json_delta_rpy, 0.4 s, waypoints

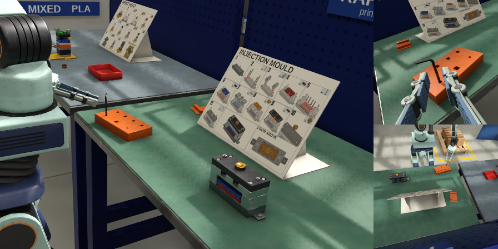R 295 287 83, 84 -44 -31, -45 -89 5, 26. Base. Camera -150 -927 548, 52 76 -39, 84 -54 8

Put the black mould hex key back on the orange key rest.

{"arm": {"position": {"x": 31.8, "y": -17.2, "z": -10.2}, "rotation": {"roll": -0.1, "pitch": 0.7, "yaw": -0.5}}, "base": {"forward": 0.1, "left": 0.0, "turn_left": 0.0}}
